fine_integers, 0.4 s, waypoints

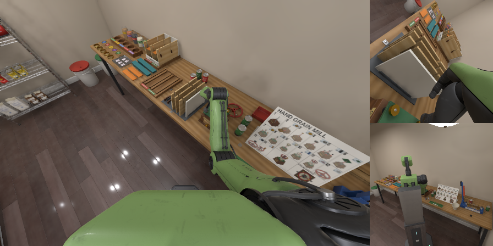R 643 -144 230, 28 -37 -89, 81 59 1, 20, tips 15 23 124, 15 71 125, 7 44 74, -10 40 66. Base. Head 0 58. Camera 119 0 803, 53 0 -85, 0 -100 0
64265,-14362,23029,12239,24024,-2848,1960,1518,2267,12410,1482,7080,12528,664,4374,7436,-978,4027,6619,0,0,0,3,10110

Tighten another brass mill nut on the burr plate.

64333,-14170,16239,12000,24020,-2923,1952,1518,2324,12406,1553,7073,12505,661,4375,7447,-984,4076,6551,-1,0,3,4,10106
